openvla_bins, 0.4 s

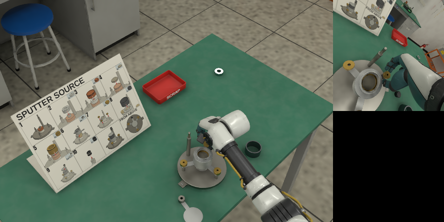R 139 108 1386, 1 67 74, -47 -65 59, 28, tips 15 25 124, 24 68 125, 6 68 125, -10 40 66, -21 39 59. Base. Camera 1166, -1 -67 -74

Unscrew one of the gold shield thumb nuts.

128 127 128 128 129 129 54 128 131 128 127 125 128 128 124 128 128 128 128 129 128 129 128 128 128
